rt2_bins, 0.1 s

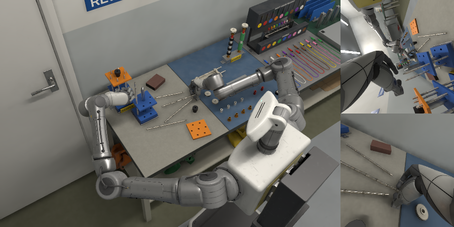R 652 -255 3, 6 20 -98, 96 -28 0, 8, tips 17 34 122, 18 68 123, 7 47 80, -11 44 71. L 732 138 260, 62 -71 -34, 75 66 0, 8, tips 17 -33 122, 18 -69 124, 7 -46 80, -11 -43 71. Base. Camera -166 670 1362, 46 -42 -78, -67 -75 1

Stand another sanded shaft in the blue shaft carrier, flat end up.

0 128 128 128 128 128 128 235 128 129 128 128 126 128 128 128 128 128 128 128 128 128 128 128 128 128 234 128 128 128 128 128 128 128 128 128 128 128 128 128 128 128
